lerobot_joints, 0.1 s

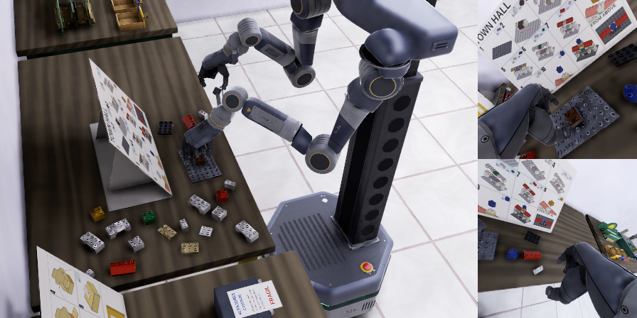R joints 80 9 -82 131 -12 -102 31, 381 -266 142, 0 0 -100, 85 -53 0, 34, tips 15 13 124, 15 80 125, 6 44 74, -10 40 66, -21 39 59. L joints -24 26 -18 83 -16 -78 39, 506 -44 55, 2 1 -100, -100 5 -2, 33, tips 15 -14 124, 16 -80 125, 6 -44 71, -10 -41 62, -22 -40 56. Torso joints 571. Base. Camera 822 1189 1243, -25 -68 -69, -94 33 1
{"right_j1.pos": 80.0, "right_j2.pos": 9.4, "right_j3.pos": -81.7, "right_j4.pos": 131.2, "right_j5.pos": -11.6, "right_j6.pos": -101.6, "right_j7.pos": 30.8, "right_grip.pos": 35, "right_thumb_x.pos": 14.6, "right_thumb_y.pos": 13.4, "right_thumb_z.pos": 124.3, "right_index_x.pos": 15.1, "right_index_y.pos": 80.5, "right_index_z.pos": 125.1, "right_middle_x.pos": 6.0, "right_middle_y.pos": 43.7, "right_middle_z.pos": 74.1, "right_ring_x.pos": -9.9, "right_ring_y.pos": 40.3, "right_ring_z.pos": 66.0, "right_little_x.pos": -21.3, "right_little_y.pos": 39.3, "right_little_z.pos": 59.5, "left_j1.pos": -24.0, "left_j2.pos": 25.6, "left_j3.pos": -18.2, "left_j4.pos": 83.2, "left_j5.pos": -15.9, "left_j6.pos": -77.8, "left_j7.pos": 38.6, "left_grip.pos": 35, "left_thumb_x.pos": 15.0, "left_thumb_y.pos": -13.6, "left_thumb_z.pos": 123.9, "left_index_x.pos": 15.5, "left_index_y.pos": -79.8, "left_index_z.pos": 125.0, "left_middle_x.pos": 6.4, "left_middle_y.pos": -43.6, "left_middle_z.pos": 71.1, "left_ring_x.pos": -9.9, "left_ring_y.pos": -41.1, "left_ring_z.pos": 61.9, "left_little_x.pos": -21.7, "left_little_y.pos": -39.6, "left_little_z.pos": 56.2, "t1.pos": 570.9, "forward.pos": 0.0, "left.pos": 0.0, "turn_left.pos": 0.0}

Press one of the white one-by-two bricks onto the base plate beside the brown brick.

{"right_j1.pos": 69.2, "right_j2.pos": 11.9, "right_j3.pos": -77.3, "right_j4.pos": 123.9, "right_j5.pos": -18.5, "right_j6.pos": -103.5, "right_j7.pos": 47.6, "right_grip.pos": 35, "right_thumb_x.pos": 14.6, "right_thumb_y.pos": 13.1, "right_thumb_z.pos": 124.3, "right_index_x.pos": 15.1, "right_index_y.pos": 80.7, "right_index_z.pos": 125.1, "right_middle_x.pos": 6.0, "right_middle_y.pos": 43.7, "right_middle_z.pos": 74.2, "right_ring_x.pos": -9.9, "right_ring_y.pos": 40.4, "right_ring_z.pos": 66.1, "right_little_x.pos": -21.1, "right_little_y.pos": 39.4, "right_little_z.pos": 59.5, "left_j1.pos": -15.4, "left_j2.pos": 24.3, "left_j3.pos": -16.4, "left_j4.pos": 86.9, "left_j5.pos": -3.7, "left_j6.pos": -73.9, "left_j7.pos": 16.8, "left_grip.pos": 35, "left_thumb_x.pos": 15.1, "left_thumb_y.pos": -13.2, "left_thumb_z.pos": 123.9, "left_index_x.pos": 15.6, "left_index_y.pos": -79.9, "left_index_z.pos": 125.0, "left_middle_x.pos": 6.4, "left_middle_y.pos": -43.1, "left_middle_z.pos": 73.6, "left_ring_x.pos": -9.9, "left_ring_y.pos": -41.7, "left_ring_z.pos": 63.6, "left_little_x.pos": -22.0, "left_little_y.pos": -40.3, "left_little_z.pos": 57.3, "t1.pos": 570.6, "forward.pos": 0.0, "left.pos": 0.0, "turn_left.pos": 0.0}
